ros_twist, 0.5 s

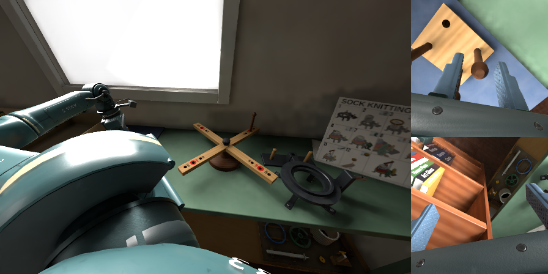R 398 -257 405, 0 0 -100, 0 100 0, 110. L 111 654 119, 17 -5 -98, -26 -97 0, 40. Base. Head 52 36. Camera 83 69 478, 49 64 -59, 79 -61 0

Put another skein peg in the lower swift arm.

right_twist: {linear: {x: 0.000, y: 0.000, z: 0.000}, angular: {x: 0.00, y: 0.00, z: 0.00}}
right_gripper: {position: 0.110}
left_twist: {linear: {x: 0.000, y: 0.000, z: 0.000}, angular: {x: 0.00, y: 0.00, z: 0.00}}
left_gripper: {position: 0.000}
cmd_vel: {linear: {x: 0.000, y: 0.000}, angular: {z: 0.000}}
head: {pan: 0.00, tilt: 0.00}
